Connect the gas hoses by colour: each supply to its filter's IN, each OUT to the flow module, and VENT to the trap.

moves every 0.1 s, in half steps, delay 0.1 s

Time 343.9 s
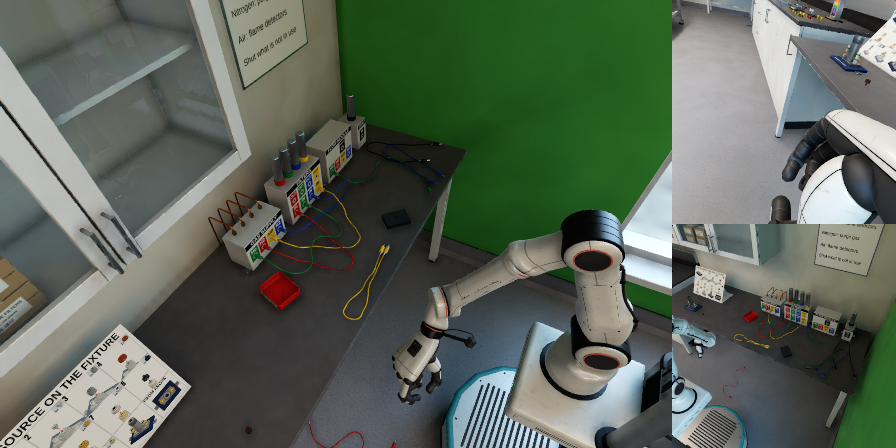C547 R541797352519593467413500451009t524545655i525589657m508561605r486557594l469555585e613656375

R502498501 B515497500
B530495500
B539493500
R498500503500498500500 B537493500
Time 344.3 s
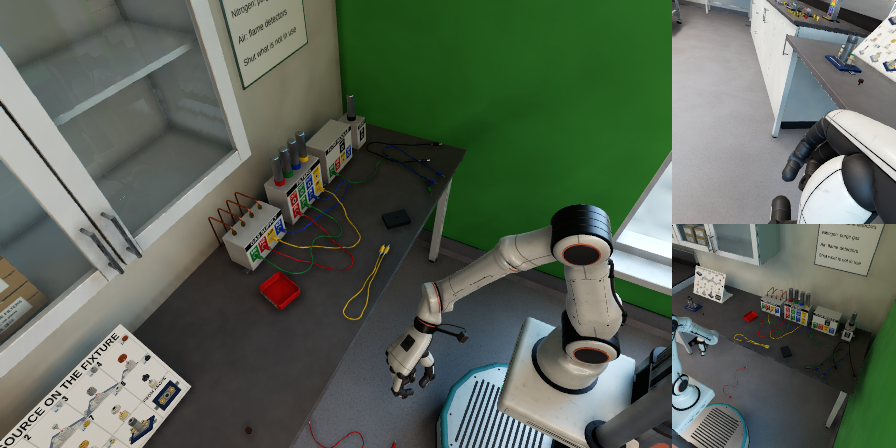C547 R534797358518593468413500451009t524545655i525589657m508561605r486557594l469555585e608656379

B526495500
hold
hold
hold
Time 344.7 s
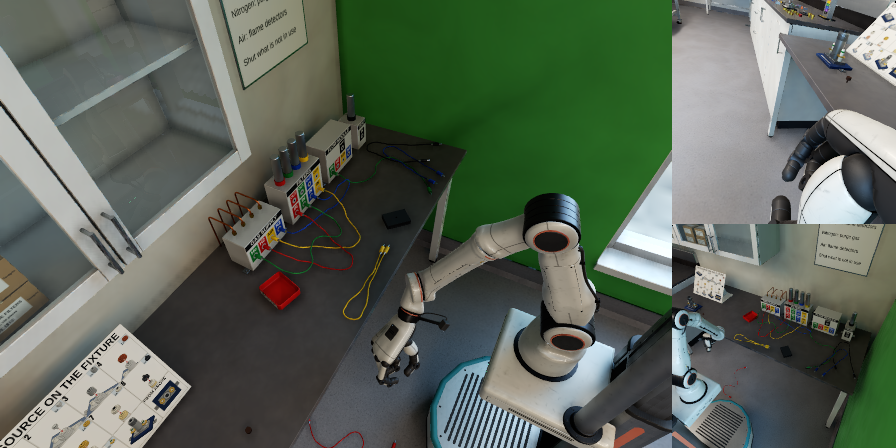C547 R528797364519593468413500450009t524545655i525589657m508561605r486557594l469555585e600656386

hold
hold
hold
hold
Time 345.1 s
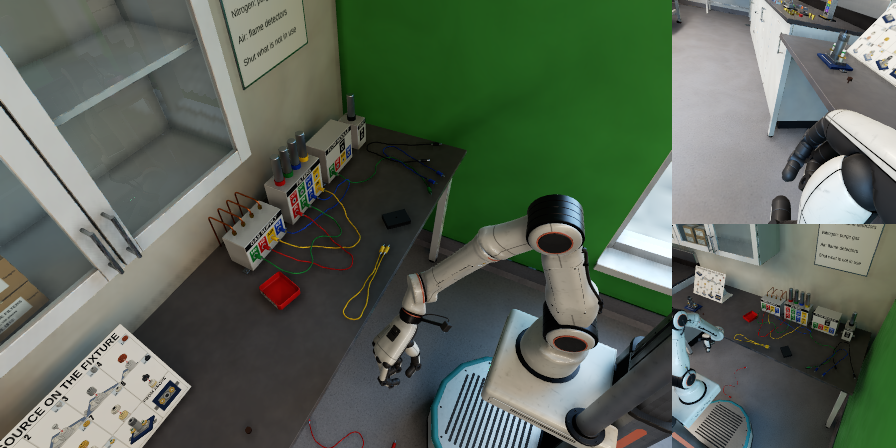C547 R528797364518593468413500450009t524545655i525589657m508561605r486557594l469555585e600656386

hold
R502502501
R502510501e500510500
R502516501e503520499
R503522499e503526499
